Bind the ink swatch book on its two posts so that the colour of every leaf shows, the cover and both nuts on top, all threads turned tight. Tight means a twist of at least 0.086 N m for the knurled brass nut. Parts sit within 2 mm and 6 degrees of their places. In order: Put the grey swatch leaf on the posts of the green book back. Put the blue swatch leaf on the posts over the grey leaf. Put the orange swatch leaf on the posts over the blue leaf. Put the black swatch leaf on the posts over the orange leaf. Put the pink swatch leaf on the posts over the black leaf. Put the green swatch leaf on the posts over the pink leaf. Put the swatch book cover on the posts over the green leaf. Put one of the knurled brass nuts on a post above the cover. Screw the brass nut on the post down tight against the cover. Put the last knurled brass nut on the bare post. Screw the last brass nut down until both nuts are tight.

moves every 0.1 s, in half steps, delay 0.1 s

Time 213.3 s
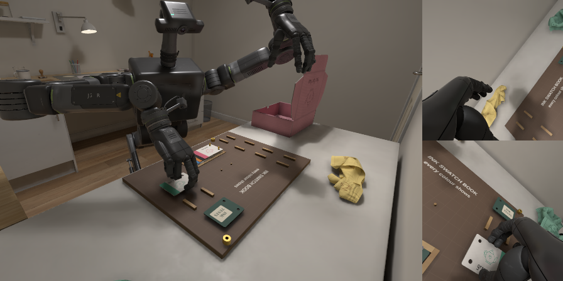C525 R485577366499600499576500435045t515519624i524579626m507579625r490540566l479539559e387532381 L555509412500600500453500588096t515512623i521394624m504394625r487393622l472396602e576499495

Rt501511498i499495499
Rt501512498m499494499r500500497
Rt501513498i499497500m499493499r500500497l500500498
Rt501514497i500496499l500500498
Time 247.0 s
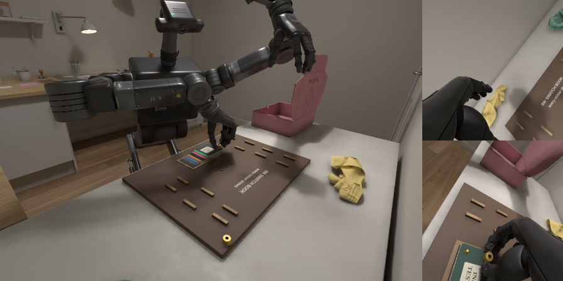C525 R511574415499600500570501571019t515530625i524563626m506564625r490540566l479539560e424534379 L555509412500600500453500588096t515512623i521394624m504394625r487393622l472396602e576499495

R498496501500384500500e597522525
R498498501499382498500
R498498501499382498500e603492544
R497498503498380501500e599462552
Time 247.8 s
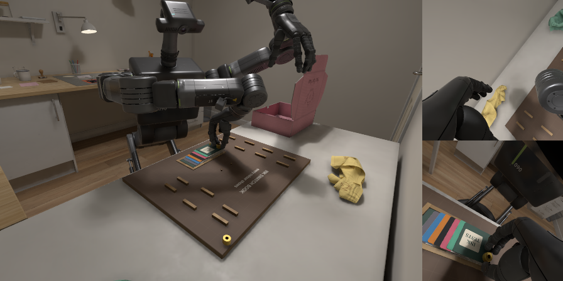C525 R512573415500600500425500566019t515530625i524563626m506564625r490540566l479539560e458525396 L555509413500600500453500588096t515512623i521394624m504394625r487393622l472396602e576499495

R497498497498478501500
hold
hold
Rt500502500i500498500m500499500
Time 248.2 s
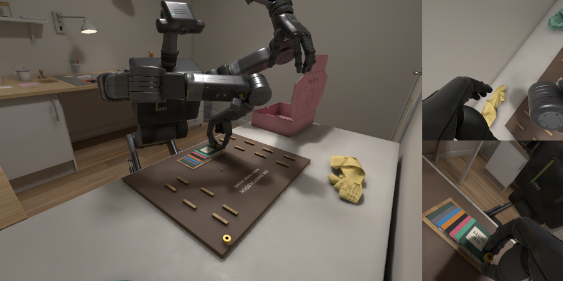C525 R512574415500600500415500553019t515530625i524563626m506564625r490540566l479539560e460523398 L555509412500600500453500588096t515512623i521394624m504394625r487393622l472396602e576499495

R498498501500502497500t500506500i500494500m500495500
Rt500506500
R497498500500504500500t500506500i500493500m500495500
R497498500500506500500t500501500i500497500m500495500
R497498500500512500500t500506498i499497499m500498499
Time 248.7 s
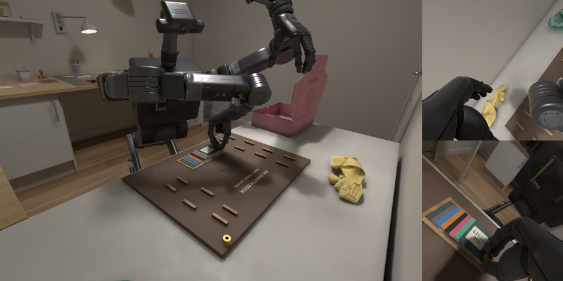C525 R512574415500600500417500555010t515534625i524558626m506560626r490540566l479539560e459523397 L555509412500600500453500588096t515512623i521394624m504394625r487393622l472396602e576499495

R497498500500522500500t501512496i498495498m500496498r500500498l500500498
R497498500500544500500t502518494i498492497m500494496r500500497l501500497e479500484
R497498500499566498500t502518494i499492497m500492496
R496498501499590498500i499491497r500500497l501501497e441498461
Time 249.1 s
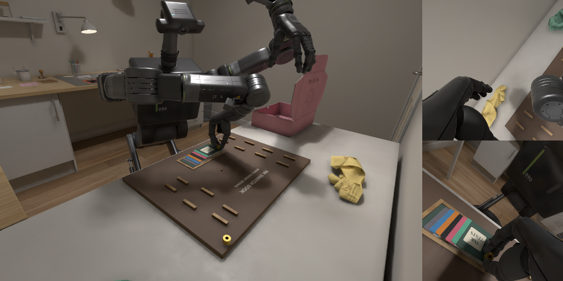C525 R512574414500600500432500574007t514536624i524557626m506559625r490540564l479539557e454523393 L556509412500600500453500588096t515512623i521394624m504394625r487393622l472396602e576499495

R496498501502604499500m499491496r500500497
R496498501502612499500t504516494l500500498e407488456
R496498501500614500500t505516494r500500497l500500498
R497496503500614500500e401466474
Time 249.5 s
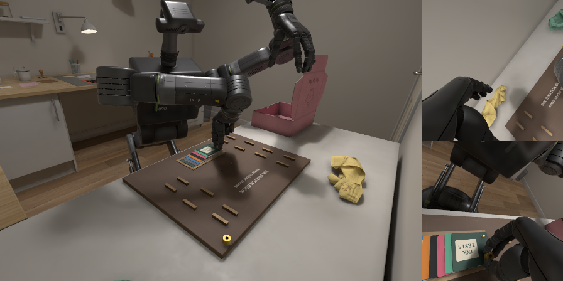C525 R511574414500600499502501600005t513537624i525556626m506559625r490540560l479540555e436521384 L555509412500600500453500588096t515512623i521394624m504394625r487393622l472396602e576499495

R497498503500614497500r500501497l500501498
R497498503500612497500e423428505
R497496503499608498500
R498496504500600500500t505516495r499501499l500501498e480376557
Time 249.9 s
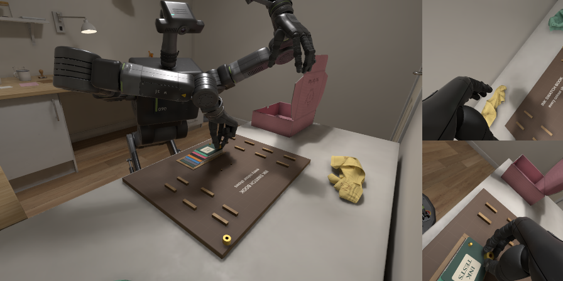C525 R511574415499600499575501566005t514537624i525556626m506558625r490541557l479541553e420505385 L555509412500600500453500588096t515512623i521394624m504394625r487393622l472396602e576499495

R500498506502594499500
R501498504500578497500
R500498503499550498500i497491496m500493497r500501499
R498498501500528500500
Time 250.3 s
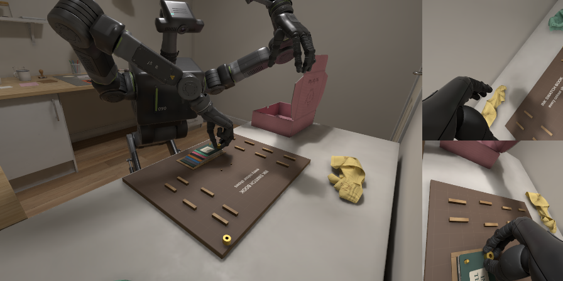C525 R511574415500600500599500510005t514537624i525556626m506558625r490542557l478542551e425479405 L555509413500600500453500588096t515512623i521394624m504394625r487393622l472396602e576499495

R498498501500518500500t505514495i497493497m500494497r500502499
R498498501500516500500t506515495i498492497
R498498501500516500500
R498498501500516500500
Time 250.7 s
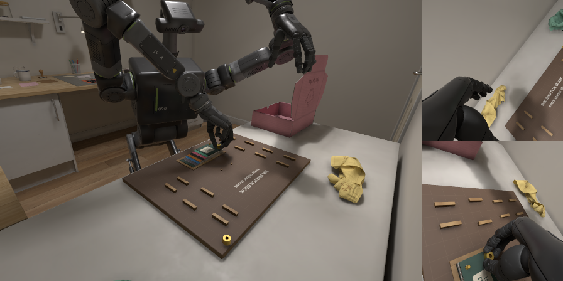C525 R511574415499600500600501496006t515537625i524557626m506558625r490543556l478542551e429473415 L555509412500600500453500588096t515512623i521394624m504394625r487393622l472396602e576499495

R498496501498516501500
R498496501498516501500
R497498503500516500500e516490531
R497500503500516500500e508498512
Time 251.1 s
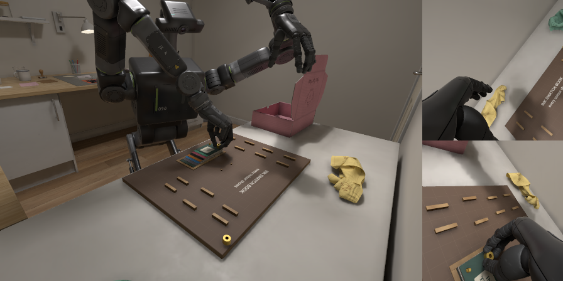C525 R511574415499600500599501484006t516537625i524557626m506558625r490543556l478542551e434469425 L555509413500600500453500588096t515512623i521394624m504394625r487393622l472396602e576499495

R498498501500518500500t504516494i497490496m500493497e503502500
R500496500500518500500e500502497
R500498500499522498500e500502494
R498500501499548498500e500510479
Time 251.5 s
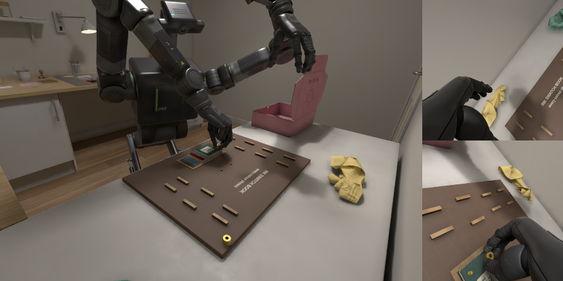C525 R511574415499600500596501472006t516537624i524557626m506558625r490543556l478542551e434469425 L555509412500600500453500588096t515512623i521394624m504394625r487393622l472396602e576499495

R498498501500580497500e510520468
R500498500502600499500e530532467
R500498500500608500500e550544466
R501498502500612500500e564558461
